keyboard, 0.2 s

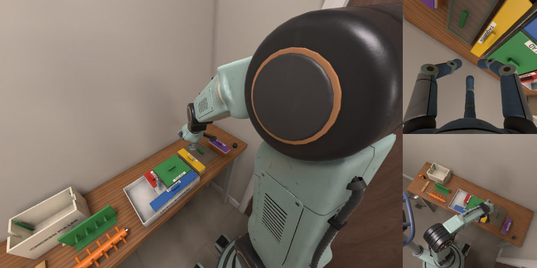R -57 457 494, -21 87 44, -74 16 -66, 35, tips 0 -26 146, 22 13 147, -22 13 146. Base. Head -45 40. Camera 635, 0 65 76, 100 0 0

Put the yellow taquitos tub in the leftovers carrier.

> x1 B -6 14 0.0
